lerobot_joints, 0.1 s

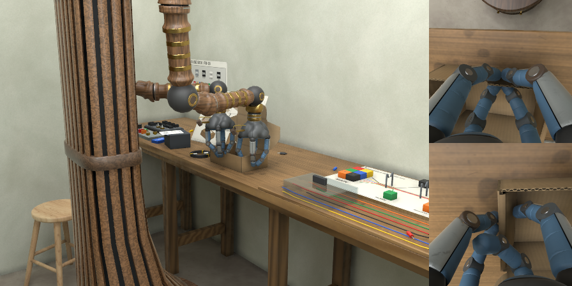R joints -84 6 68 88 -5 -91 -32, 520 -67 40, -1 0 -100, 67 75 0, 0, tips 0 -13 181, 34 7 181, 0 -26 113, -17 0 181. L joints -83 -14 52 100 22 -88 -10, 446 69 55, -5 -18 -98, -75 65 -8, 3, tips 0 15 177, 14 2 176, 0 -8 177, -9 2 178. Torso joints 628. Base. Camera -645 -1663 594, 51 83 -23, 85 -52 -1
{"right_j1.pos": -84.0, "right_j2.pos": 5.9, "right_j3.pos": 68.1, "right_j4.pos": 88.1, "right_j5.pos": -5.3, "right_j6.pos": -90.6, "right_j7.pos": -32.3, "right_grip.pos": 0, "right_thumb_x.pos": 0.0, "right_thumb_y.pos": -13.3, "right_thumb_z.pos": 180.5, "right_index_x.pos": 34.2, "right_index_y.pos": 6.5, "right_index_z.pos": 181.2, "right_middle_x.pos": 0.0, "right_middle_y.pos": -25.7, "right_middle_z.pos": 113.4, "right_ring_x.pos": -17.1, "right_ring_y.pos": 0.2, "right_ring_z.pos": 180.9, "left_j1.pos": -83.0, "left_j2.pos": -14.2, "left_j3.pos": 52.4, "left_j4.pos": 99.9, "left_j5.pos": 21.5, "left_j6.pos": -88.2, "left_j7.pos": -9.8, "left_grip.pos": 2, "left_thumb_x.pos": 0.0, "left_thumb_y.pos": 14.9, "left_thumb_z.pos": 177.4, "left_index_x.pos": 13.5, "left_index_y.pos": 2.1, "left_index_z.pos": 176.2, "left_middle_x.pos": 0.2, "left_middle_y.pos": -8.1, "left_middle_z.pos": 177.2, "left_ring_x.pos": -9.2, "left_ring_y.pos": 1.7, "left_ring_z.pos": 177.8, "t1.pos": 628.4, "forward.pos": 0.0, "left.pos": 0.0, "turn_left.pos": 0.0}

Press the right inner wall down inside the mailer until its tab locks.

{"right_j1.pos": -84.2, "right_j2.pos": 5.9, "right_j3.pos": 68.0, "right_j4.pos": 88.0, "right_j5.pos": -5.5, "right_j6.pos": -90.3, "right_j7.pos": -32.1, "right_grip.pos": 0, "right_thumb_x.pos": 0.0, "right_thumb_y.pos": 5.6, "right_thumb_z.pos": 167.8, "right_index_x.pos": 29.5, "right_index_y.pos": -0.9, "right_index_z.pos": 180.2, "right_middle_x.pos": 0.0, "right_middle_y.pos": -25.7, "right_middle_z.pos": 113.4, "right_ring_x.pos": -12.4, "right_ring_y.pos": 0.2, "right_ring_z.pos": 178.9, "left_j1.pos": -83.0, "left_j2.pos": -14.2, "left_j3.pos": 52.5, "left_j4.pos": 99.3, "left_j5.pos": 21.7, "left_j6.pos": -88.0, "left_j7.pos": -10.1, "left_grip.pos": 0, "left_thumb_x.pos": -4.0, "left_thumb_y.pos": -2.5, "left_thumb_z.pos": 166.6, "left_index_x.pos": 1.7, "left_index_y.pos": -9.9, "left_index_z.pos": 169.3, "left_middle_x.pos": -4.4, "left_middle_y.pos": 28.0, "left_middle_z.pos": 146.2, "left_ring_x.pos": 27.0, "left_ring_y.pos": 11.7, "left_ring_z.pos": 147.7, "t1.pos": 627.9, "forward.pos": 0.1, "left.pos": -0.1, "turn_left.pos": 0.0}
